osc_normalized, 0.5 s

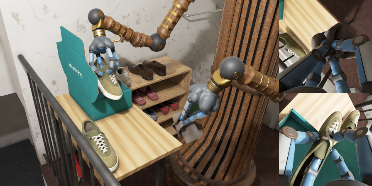R 671 -193 227, 11 55 -83, 99 3 15, 46, tips 0 -36 175, 38 1 174, 0 29 174, -1 1 174. L 520 223 163, 31 -38 -87, -94 1 -34, 17, tips 0 33 174, 13 17 184, 3 -4 181, -13 9 185. Base. Camera 1120 840 777, -45 -73 -51, -85 52 1

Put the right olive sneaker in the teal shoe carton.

[0.141, -0.617, -0.006, 0.002, -0.101, 0.027, 0.69, 0.000, 0.000, 0.000, 0.019, -0.007, 0.006, -0.013, 0.006, 0.006, 0.000, -0.001, 0.000, 0.233, -0.606, -0.013, 0.080, 0.060, 0.066, 0.98, 0.000, 0.000, 0.000, 0.000, 0.000, 0.000, 0.000, 0.000, 0.000, 0.000, 0.000, 0.000, 0.000, 0.000, 0.000]
